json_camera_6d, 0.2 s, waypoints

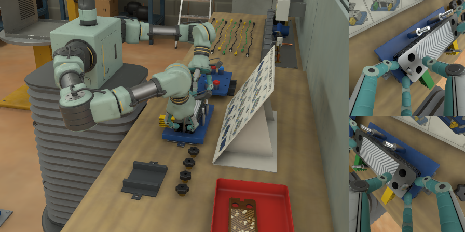R 31 21 1325, 10 52 85, -21 85 -49, 47, tips 0 -43 147, 21 14 146, -21 15 146. L 84 -80 1519, -13 99 -7, -19 -9 -98, 47, tips 0 43 146, 22 -14 147, -21 -14 146. Base. Camera 692, 1 -89 -46
{"right": {"position": [0.031, 0.021, 1.325], "rotation": [0.973, 0.124, -0.194, -0.205, 0.846, -0.493], "gripper": 0.047, "thumb": [0.000, -0.043, 0.147], "index": [0.021, 0.014, 0.146], "middle": [-0.021, 0.015, 0.146]}, "left": {"position": [0.084, -0.080, 1.519], "rotation": [0.973, 0.109, -0.203, -0.193, -0.092, -0.977], "gripper": 0.047, "thumb": [0.000, 0.043, 0.146], "index": [0.022, -0.014, 0.147], "middle": [-0.021, -0.014, 0.146]}, "base": [0.000, 0.000, 0.000]}

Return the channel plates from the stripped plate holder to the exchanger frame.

{"right": {"position": [0.029, 0.022, 1.316], "rotation": [0.974, 0.125, -0.191, -0.204, 0.849, -0.487], "gripper": 0.045, "thumb": [0.000, -0.044, 0.147], "index": [0.021, 0.012, 0.146], "middle": [-0.021, 0.011, 0.146]}, "left": {"position": [0.086, -0.087, 1.525], "rotation": [0.973, 0.111, -0.202, -0.192, -0.098, -0.977], "gripper": 0.045, "thumb": [0.000, 0.043, 0.146], "index": [0.023, -0.014, 0.147], "middle": [-0.020, -0.009, 0.145]}, "base": [0.000, 0.000, 0.000]}
